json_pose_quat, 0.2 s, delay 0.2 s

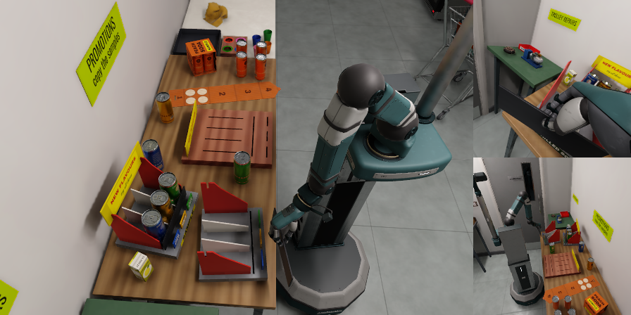R 266 -353 1073, 32 -2 -95, 8 -100 5, 1, tips 15 38 124, 24 55 125, 6 54 126. Base. Camera 729 -543 2110, -62 6 -78, 10 99 -1
{"arm": {"position": [0.266, -0.353, 1.073], "rotation": [0.016, 0.986, 0.043, 0.160], "gripper": 0.001, "thumb": [0.015, 0.038, 0.124], "index": [0.024, 0.055, 0.125], "middle": [0.006, 0.054, 0.126]}, "base": [0.000, 0.000, 0.000]}

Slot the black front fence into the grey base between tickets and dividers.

{"arm": {"position": [0.234, -0.385, 1.078], "rotation": [0.018, 0.990, 0.012, 0.140], "gripper": 0.000, "thumb": [0.015, 0.045, 0.122], "index": [0.023, 0.051, 0.124], "middle": [0.006, 0.050, 0.123]}}
